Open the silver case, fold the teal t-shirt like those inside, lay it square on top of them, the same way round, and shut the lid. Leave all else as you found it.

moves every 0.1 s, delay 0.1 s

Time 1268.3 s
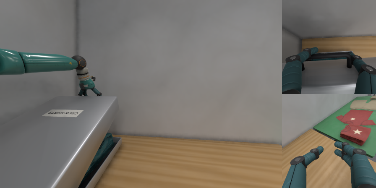C500 R651516276567549556558514420028t500477645i512522647m488522647e571544216 L424514411508586550598503479103t500560646i512462648m488417642e392482315 E538500

L499515507495500500500t500495501i500487500m500515507
L500515507495500500500t500496501i500489499m500513506
L500516507496500500500t500496501i500492499m500511505
L501515506496500500500t500494501i500496500
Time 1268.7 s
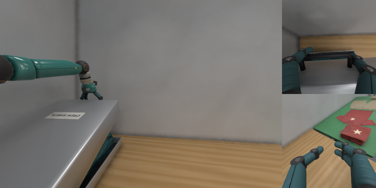C500 R651516276567549556558514420028t500477645i512522647m488522647e571544216 L424520414507589544598503479113t500564646i512448648m488419643e398485319 E538500

L501514505496500500500t500488501i500501500m500513505
L501512504497500500500t500481502i500508501m500518507
L501510503498500500500t500472501i500516500m500525508
L500507501498500499500t500468500i500518500m500531509
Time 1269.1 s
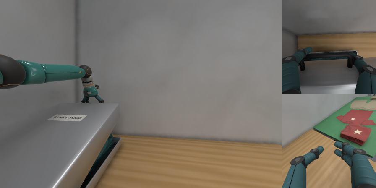C500 R650516276567549556558514420028t500477645i512522647m488522647e571544216 L425525416506591540598502479105t500559646i512457648m488418642e403487321 E538500

L500504500t500472500i500511499m500530509
Lt500478501i500501500m500527509
Lt500487501i500489500m500522508
Lt500492501i500485500m500518507
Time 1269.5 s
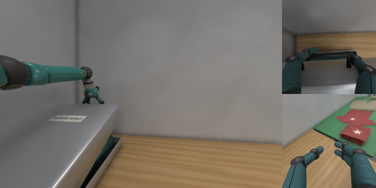C500 R651516276567549556558514420028t500477645i512522647m488522647e571544216 L425526417507592540598502479105t500560646i512458648m488417642e404487322 E538500

Lt500497501i500485500m500514507
L498500498t500498501m500512506
L497500498t500496501 B500500499
Lt500489502i500502500m500514506 B500501498
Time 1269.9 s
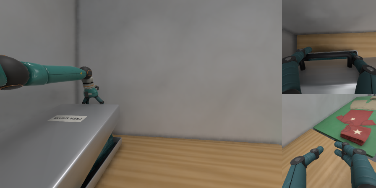C500 R651516276567549556558514420028t500477645i512522647m488522647e571544216 L424526416507592540598502479114t500564646i512446648m488419643e404487322 E538500

L498501497t500481502i500508500m500517506 B500501497
L497500497t500473501i500515500m500524508 B500501497
L496500497500499500500t500470500i500516500m500529509 B500501497
L496500496t500474501i500510500m500529509 B500502497
